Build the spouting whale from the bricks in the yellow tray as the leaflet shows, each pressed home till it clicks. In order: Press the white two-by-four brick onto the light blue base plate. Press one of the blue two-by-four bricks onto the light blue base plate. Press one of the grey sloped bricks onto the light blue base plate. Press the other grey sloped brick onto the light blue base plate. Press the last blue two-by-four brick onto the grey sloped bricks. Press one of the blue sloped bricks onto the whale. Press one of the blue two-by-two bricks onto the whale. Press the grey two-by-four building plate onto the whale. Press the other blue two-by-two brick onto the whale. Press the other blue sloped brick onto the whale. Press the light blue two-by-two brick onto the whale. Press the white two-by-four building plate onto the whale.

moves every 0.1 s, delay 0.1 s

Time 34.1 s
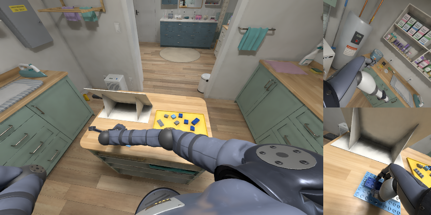C547 R422669339475596508531500595016t515525624i515566625m507545563r490543556l478541551e505606301 L333534257433529568571496571096t515512623i521394624m504394625r487393622l472396602e395597260 E477547

R500502501e499496504
R500503500e499497503
R501504500e499497503
R501505500e499497502
R501506500e498497501
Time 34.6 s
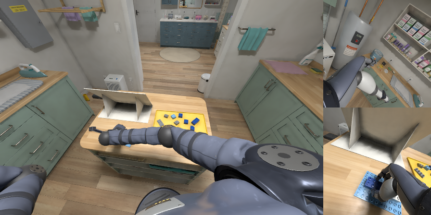C547 R422669339474596509531499595016t515525624i515566625m507545563r490543556l478541551e505604303 L333534257433529568571496571096t515512623i521394624m504394625r487393622l472396602e394597260 E477547

R501506500
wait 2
Rt502523493i503479493
R501507500t503527492i504475491
R501508500t503527491i505474490
R501510500
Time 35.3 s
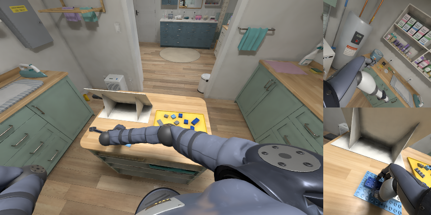C547 R422669340474596509531499595015t515525624i515566625m507545563r490543556l478541551e504604304 L333534257433529568571496571096t515512623i521394624m504394625r487393622l472396602e395597260 E477547

R501513499
R500516500
R499519500
R500520500
R500518499
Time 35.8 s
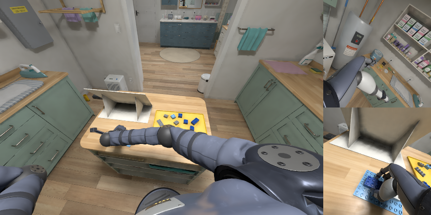C547 R422671340474596510531499595014t518526623i520566625m507545563r490543556l478541551e503605303 L333534257433529568571496571096t515512623i521394624m504394625r487393622l472396602e394598261 E477547

R500518500
hold
hold
R499514501t500513497i499485496
R499509501t500501500i500499500
R499505501t500499500i500502500
